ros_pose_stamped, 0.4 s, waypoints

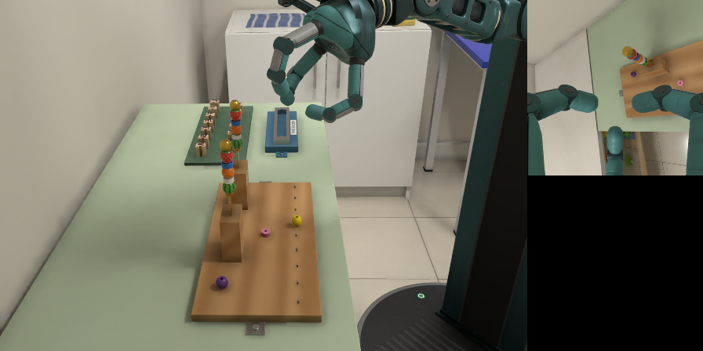R 538 -11 249, 71 -2 -71, -71 -6 -71, 40, tips 0 -29 136, 24 14 136, -24 14 136. Base. Camera 927 484 504, -50 -71 -49, -81 58 -3
pose: {position: {x: 0.5385, y: -0.0106, z: 0.2490}, orientation: {x: -0.670, y: 0.636, z: -0.286, w: 0.255}}
gripper: {position: 0.0397}
thumb: {thumb_x: 0.0000, thumb_y: -0.0285, thumb_z: 0.1362}
index: {index_x: 0.0244, index_y: 0.0141, index_z: 0.1360}
middle: {middle_x: -0.0240, middle_y: 0.0138, middle_z: 0.1359}
base: {forward: 0.0000, left: 0.0000, turn_left: 0.000}

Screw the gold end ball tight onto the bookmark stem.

finished: true
